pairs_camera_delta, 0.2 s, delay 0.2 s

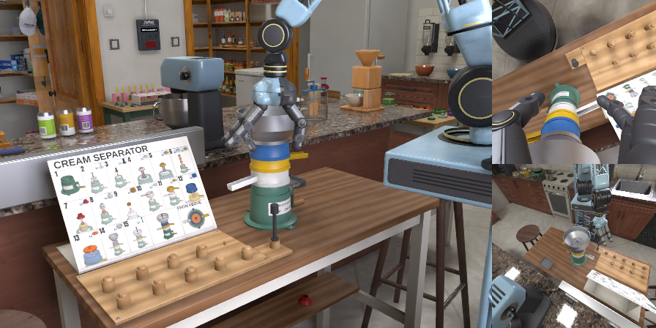R 71 -55 1239, -2 96 27, -98 3 -18, 96, tips 0 -66 176, 30 121 160, 0 53 178, -30 121 160. Base. Camera 573, -3 -96 -28

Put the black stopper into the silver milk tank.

position x=+2 y=+94 z=-19 rotation rx=-0.4 ry=-3.1 rz=-0.6 grip=-31 thumb thumb_x=+0 thumb_y=+14 thumb_z=-1 index index_x=+0 index_y=+4 index_z=-4 middle middle_x=+0 middle_y=-19 middle_z=+0 ring ring_x=+0 ring_y=+3 ring_z=-2 | base forward=+0 left=+0 turn_left=+0.0
